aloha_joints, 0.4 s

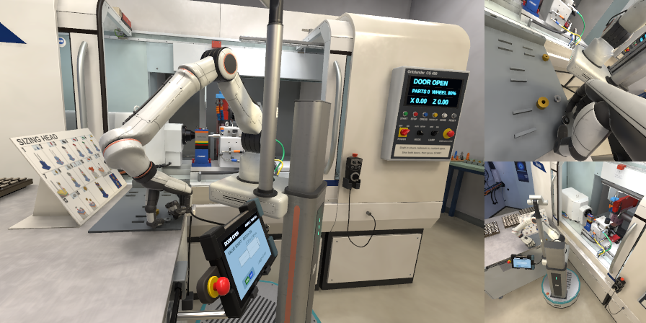R joints -82 37 95 -34 105 146, 144 428 926, -1 -3 -100, -12 -99 3, 19, tips 24 38 154, 24 95 157, 9 62 105, -14 57 94, -30 55 85. Torso joints 582. Base. Camera -393 911 1273, 49 -85 -20, -86 -51 4
[-1.432, 0.649, 1.659, -0.587, 1.827, 2.549, 0.14, 0.024, 0.038, 0.154, 0.024, 0.095, 0.157, 0.009, 0.062, 0.105, -0.014, 0.057, 0.094, -0.030, 0.055, 0.085, 0.582, 0.000, 0.000, 0.000]

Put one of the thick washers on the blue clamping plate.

[-1.432, 0.650, 1.659, -0.587, 1.828, 2.548, 0.08, 0.025, 0.043, 0.155, 0.026, 0.087, 0.157, 0.009, 0.062, 0.105, -0.014, 0.057, 0.094, -0.030, 0.055, 0.085, 0.582, 0.000, 0.000, 0.000]
